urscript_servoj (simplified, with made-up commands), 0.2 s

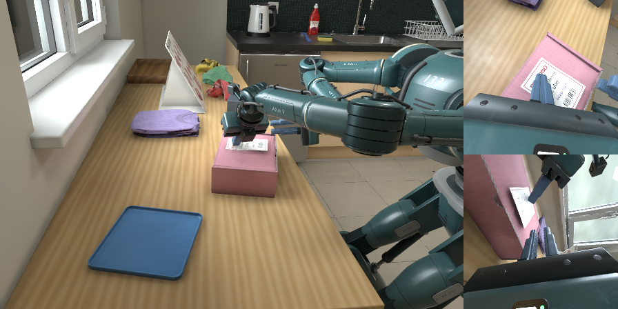R joints 84 25 -108 132 -4 -107 16, 462 -62 116, 99 -1 -17, 17 0 99, 14. L joints 98 27 -102 83 110 -45 -18, 568 -5 91, 23 -59 -77, -93 -38 1, 0. Torso joints 258. Base. Camera 521 907 488, 6 -90 -43, -100 -8 4
right: servoj([1.4711, 0.4327, -1.8927, 2.2952, -0.0650, -1.8726, 0.2771])
right: rq_move(222)
left: servoj([1.7065, 0.4661, -1.7798, 1.4499, 1.9219, -0.7809, -0.3204])
left: rq_move(255)
set_torso([0.258])
set_base([0.000, 0.000, 0.0000])

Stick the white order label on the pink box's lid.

right: servoj([1.5291, 0.5979, -1.9192, 2.3467, -0.0683, -1.7531, 0.2794])
left: servoj([1.7238, 0.4777, -1.7861, 1.4835, 1.9158, -0.7845, -0.2930])
